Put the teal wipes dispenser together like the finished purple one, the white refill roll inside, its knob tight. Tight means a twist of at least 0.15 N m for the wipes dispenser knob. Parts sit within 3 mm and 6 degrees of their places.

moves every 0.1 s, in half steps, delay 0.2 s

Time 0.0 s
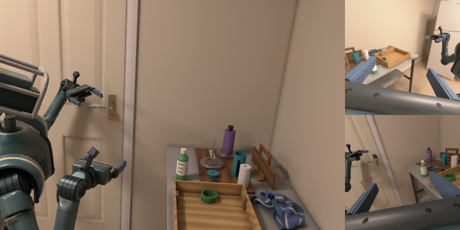C520 R457631503529506596596501471110e427699432 L415621631569506428428520433110e343682649

hold
R500496500 L500496500
R500488500e500488500 L500488500e500488500
R500476500e499476502 L500476500e500476500
R500464500e497464501 L500464500e501464498
R500456500e501456498 L500456500e500456500
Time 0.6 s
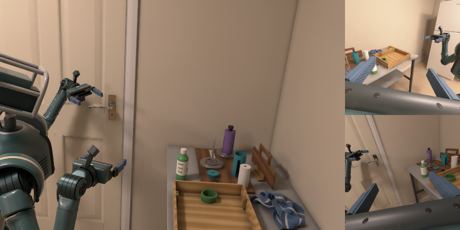C520 R457629503529506596596502471110e427698432 L415619631569506428428520433110e343681649

R500446500e507446495 L500446500e500448504
R500448500e507448495 L500448500e500450504
R500454500e504454498 L500454500e499456502
R500458500e500460500 L500458500e500460500
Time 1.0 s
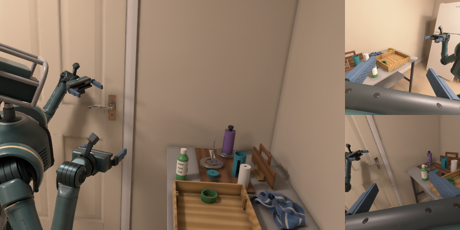C520 R457619503529506596596501471110e428689431 L415609631569506428428520433110e343671650

R500460500e498462503 L500462500e501460498
R500460500e496460502 L500460500e499460497
R500456500e500456500 L500456500e500456500
R500458500e500458500 L500456500e500458500
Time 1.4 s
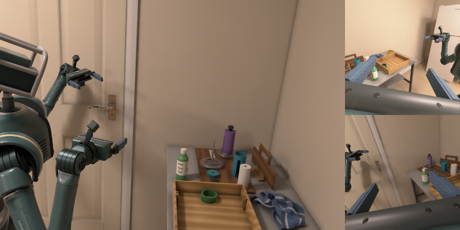C520 R457610503529506596596502471110e428679431 L415600631569507428428520433110e343662650

R500460500e500460500 L500460500e500460500
R500460500e500460500 L500460500e500460500
R500460500e500460500 L500460500e500460500
R500460500e500460500 L500460500e500460500
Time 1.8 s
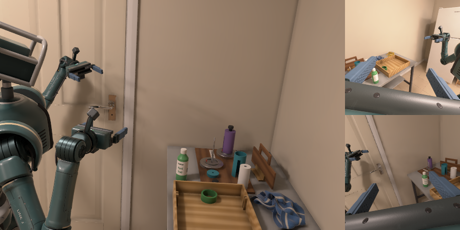C520 R457601503529506596596501471110e428670431 L415591631569507428428520433110e343653650

R500460500e500460500 L500460500e500460500
R500460500e499460502 L500460500e500460500
R500462500e496462502 L500462500e499462497
R500466500e493466505 L500468500e500466496
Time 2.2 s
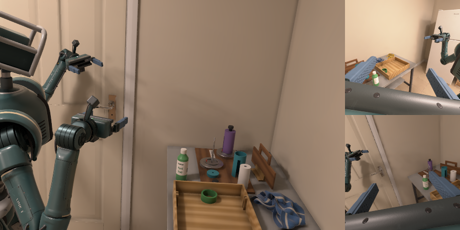C520 R457593503529506596596502471110e428662431 L415583631569507428428520433110e343644650

R500476500e490476506 L500476500e499474495
Re494488503
hold
hold
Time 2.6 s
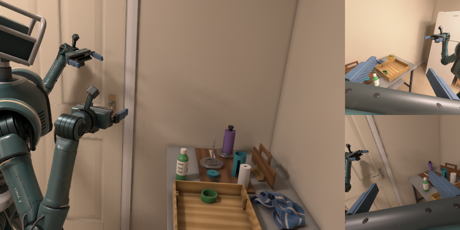C520 R457586503529506596596501471110e427655432 L415576631569507428428520433110e343637649

hold
hold
R500498500 B502500498
B508501490
B519502478
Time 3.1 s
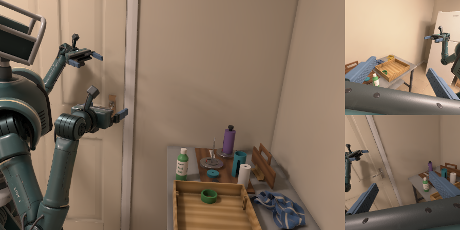C520 R457587503529506596596501471110e427655432 L415577631569506428428520433110e343637649

B531502464
B542502452
B550502441
B557503433
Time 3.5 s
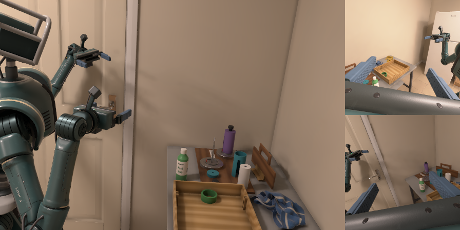C520 R462586500534506594594501465110e428654431 L427576631565506424424520438110e357637653

B562502427
B565502424
B566502423
B564502425
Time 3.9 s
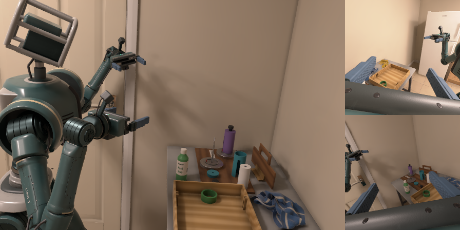C520 R478586488552506585586501448110e431654427 L469577623549506413414520453110e404637658

B561502428
B556502434
B548502443
B539502454
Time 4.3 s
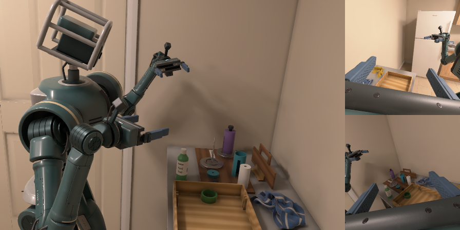C520 R494586471569507572572502431110e434654421 L515577604528506404406520474110e459637653

B529502466
B518501479
hold
hold
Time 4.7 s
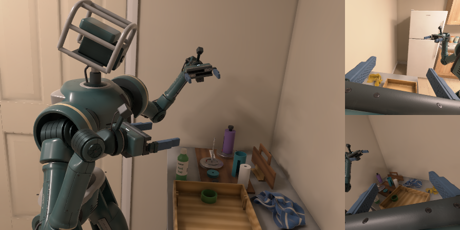C520 R501586458579507561561502421110e435654417 L542577587514507401403520488110e493637643

hold
hold
hold
R500500500
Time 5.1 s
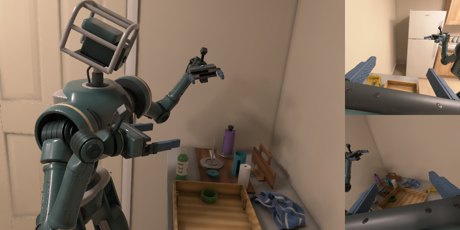C520 R501586457580506560560501420110e435654417 L543576585513506401403520489110e496637642

hold
hold
hold
E510507
E535524
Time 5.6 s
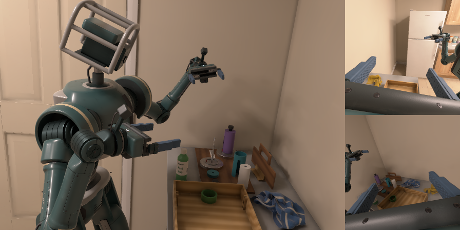C520 R502586457580506560560502420110e435654417 L544576585513506401403520489110e496637642

E567547
E593565
E600570
E585559
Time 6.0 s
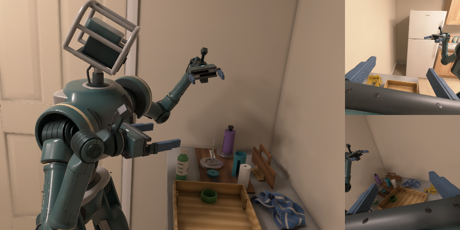C520 R502586457580506560560501420110e435654417 L544576585513506401403520489110e496637642

E555537
hold
hold
hold
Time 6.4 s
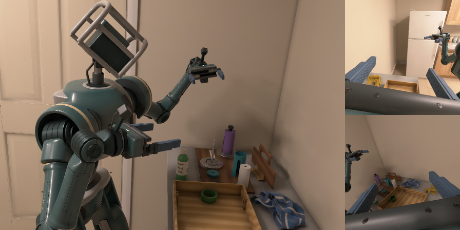C520 R502586457580506560560501420110e435654417 L544576585513506401403520489110e496637642

hold
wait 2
L506510501501496503462
L513524499504490506500
L522542499508482512500
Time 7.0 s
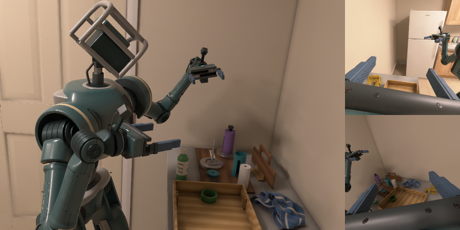C520 R502586457580506560560501420110e435654417 L544577585513507401403520488110e496637642

L531556499511476516500
L537566501512472518500
L539570502513470521500
L539570502513468521500
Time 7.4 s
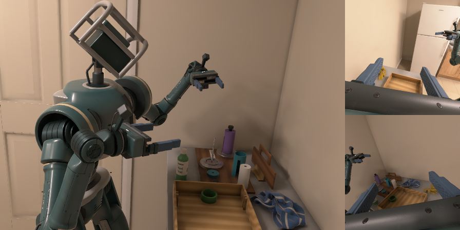C520 R502586457580506560560501420110e435654417 L549586585526514404404512476077e493640642

L539570502513468519500
L539570502513470519500
L537570501513470519500
L536570503512470518500
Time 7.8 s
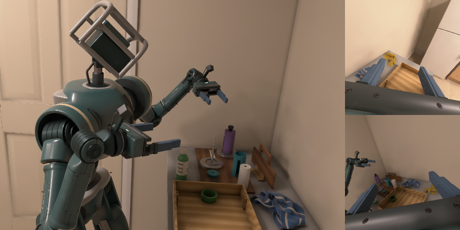C520 R502586457580506560560501420110e435654417 L558601585544527414411501455072e486643642

L536570503511470520500
L536570503513470521500
L535570505513468519500
L533570504513468519500
